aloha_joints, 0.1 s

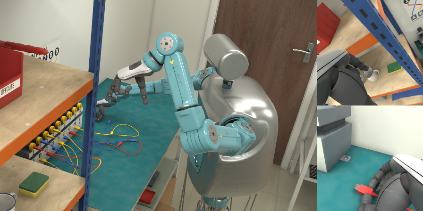R joints 44 53 -45 44 107 -29 -5, 582 -521 777, 25 45 -86, 88 -48 0, 5, tips 18 31 107, 18 59 108, 6 43 74. L joints 124 46 -56 87 80 -115 36, 475 300 1341, 0 0 -100, -100 0 0, 72, tips 15 12 123, 16 -105 124, 6 -44 74. Torso joints 299. Base. Camera 565 1471 1938, -14 -88 -46, -99 9 14
[2.158, 0.808, -0.977, 1.519, 1.398, -2.012, 0.632, 0.75, 0.015, 0.012, 0.123, 0.016, -0.105, 0.124, 0.006, -0.044, 0.074, 0.766, 0.921, -0.780, 0.767, 1.862, -0.500, -0.086, 0.05, 0.018, 0.031, 0.107, 0.018, 0.059, 0.108, 0.006, 0.043, 0.074, 0.299, 0.000, 0.000, 0.000]

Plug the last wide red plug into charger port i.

[2.158, 0.808, -0.977, 1.518, 1.398, -2.012, 0.632, 0.75, 0.015, 0.012, 0.123, 0.016, -0.106, 0.124, 0.006, -0.044, 0.074, 0.765, 0.919, -0.778, 0.765, 1.864, -0.500, -0.089, 0.00, 0.020, 0.048, 0.097, 0.022, 0.043, 0.097, 0.006, 0.043, 0.071, 0.299, 0.000, 0.000, 0.000]
